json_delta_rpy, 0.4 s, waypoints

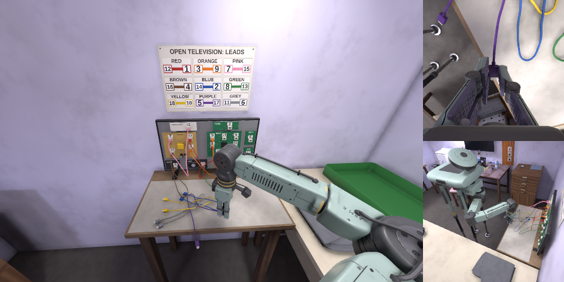R 608 -74 78, 0 1 -100, 91 -42 0, 13. Base. Head -3 27. Camera 248 -5 565, 89 -5 -45, -5 -100 0

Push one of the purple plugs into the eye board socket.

{"arm": {"position": {"x": -2.4, "y": -9.5, "z": 1.1}, "rotation": {"roll": -0.5, "pitch": 0.1, "yaw": 2.4}, "grip": 0.00}, "base": {"forward": 0.1, "left": 0.0, "turn_left": 0.0}}
